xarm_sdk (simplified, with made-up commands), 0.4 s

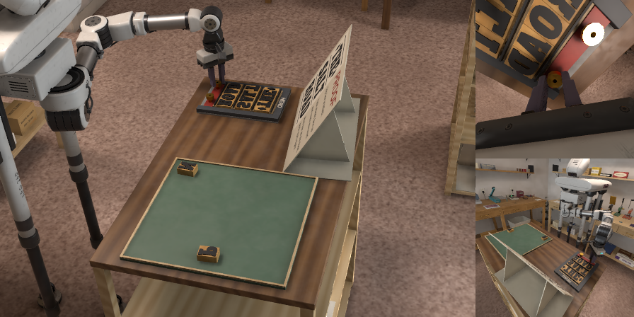R 519 461 48, 2 0 -100, -66 -75 -1, 23. Base. Camera 1181 -1363 1226, -25 75 -61, 96 28 -5
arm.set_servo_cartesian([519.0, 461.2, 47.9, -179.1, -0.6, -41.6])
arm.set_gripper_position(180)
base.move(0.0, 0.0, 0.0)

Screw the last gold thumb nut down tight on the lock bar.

arm.set_servo_cartesian([516.6, 462.9, 48.0, -179.5, -0.2, -46.2])
arm.set_gripper_position(105)
